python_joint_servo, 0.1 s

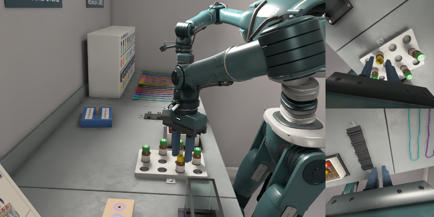R joints 106 68 -117 129 -92 78 -120, 344 -266 139, -1 0 -100, -1 -100 0, 13. L joints 91 60 -114 122 -103 70 -70, 357 242 62, -1 1 -100, 71 -70 -1, 34. Torso joints 469. Base. Camera 414 942 426, 0 -95 -32, -100 -2 5
right.servo_j([1.858, 1.178, -2.036, 2.247, -1.607, 1.355, -2.089])
right.gripper.move(0.013)
left.servo_j([1.580, 1.039, -1.993, 2.135, -1.794, 1.228, -1.218])
left.gripper.move(0.034)
torso.move(0.469)
base.move(0.000, 0.000, 0.000)

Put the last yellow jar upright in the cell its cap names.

left.servo_j([1.579, 1.045, -1.994, 2.142, -1.804, 1.223, -1.223])
left.gripper.move(0.000)
